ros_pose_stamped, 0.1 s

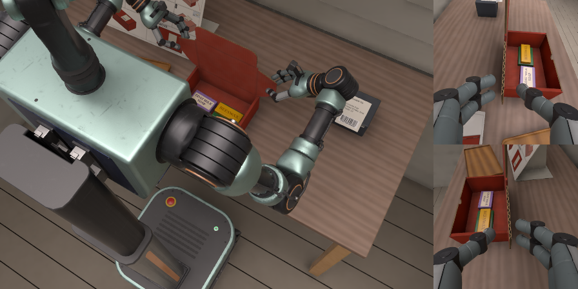R 482 -164 969, 2 77 -64, 100 -2 0, 26, tips 0 -22 146, 12 21 146, -12 21 146. L 484 174 969, 1 -77 -64, -100 -1 0, 27, tips 0 23 145, 12 -22 146, -12 -22 146. Base. Camera -146 -413 2030, 32 26 -91, 52 -85 -6
right_pose: {position: {x: 0.4817, y: -0.1639, z: 0.9689}, orientation: {x: -0.648, y: -0.634, z: -0.301, w: 0.296}}
right_gripper: {position: 0.0262}
right_thumb: {thumb_x: 0.0000, thumb_y: -0.0223, thumb_z: 0.1456}
right_index: {index_x: 0.0115, index_y: 0.0210, index_z: 0.1464}
right_middle: {middle_x: -0.0115, middle_y: 0.0210, middle_z: 0.1464}
left_pose: {position: {x: 0.4844, y: 0.1740, z: 0.9692}, orientation: {x: 0.645, y: -0.637, z: 0.301, w: 0.297}}
left_gripper: {position: 0.0271}
left_thumb: {thumb_x: 0.0000, thumb_y: 0.0226, thumb_z: 0.1453}
left_index: {index_x: 0.0115, index_y: -0.0216, index_z: 0.1464}
left_middle: {middle_x: -0.0115, middle_y: -0.0217, middle_z: 0.1465}
base: {forward: 0.0000, left: 0.0000, turn_left: 0.000}

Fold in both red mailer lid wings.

right_pose: {position: {x: 0.4819, y: -0.1627, z: 0.9671}, orientation: {x: -0.648, y: -0.634, z: -0.301, w: 0.296}}
right_gripper: {position: 0.0268}
right_thumb: {thumb_x: 0.0000, thumb_y: -0.0226, thumb_z: 0.1457}
right_index: {index_x: 0.0115, index_y: 0.0213, index_z: 0.1465}
right_middle: {middle_x: -0.0115, middle_y: 0.0214, middle_z: 0.1465}
left_pose: {position: {x: 0.4838, y: 0.1724, z: 0.9681}, orientation: {x: 0.648, y: -0.634, z: 0.301, w: 0.296}}
left_thumb: {thumb_x: 0.0000, thumb_y: 0.0228, thumb_z: 0.1451}
left_index: {index_x: 0.0115, index_y: -0.0212, index_z: 0.1460}
left_middle: {middle_x: -0.0115, middle_y: -0.0218, middle_z: 0.1464}
